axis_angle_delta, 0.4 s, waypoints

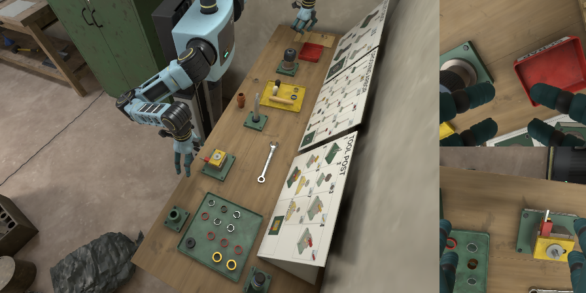R 124 -480 1018, 0 0 -100, 0 100 0, 112, tips 19 -66 131, 19 66 131, -19 66 131, -19 -66 131. L 392 380 1014, 0 0 -100, 55 83 0, 26, tips 19 21 109, 19 -22 109, -19 -21 109, -19 21 109. Base. Camera 431 -851 1741, -25 51 -83, 94 33 -9

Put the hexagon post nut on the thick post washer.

right position: -0.1 0.0 0.0; rotation: 0.63 -0.78 -0.02 0.1; thumb: 0.0 0.0 0.0; index: 0.0 0.0 0.0; middle: 0.0 0.0 0.0; ring: 0.0 0.0 0.0
left position: -0.1 0.0 0.0; rotation: 0.85 -0.52 -0.04 0.1; gripper: 2.7; index: 0.0 0.1 0.0; middle: 0.0 0.0 0.0; ring: 0.0 0.0 0.0
base: 3.4 7.7 2.4
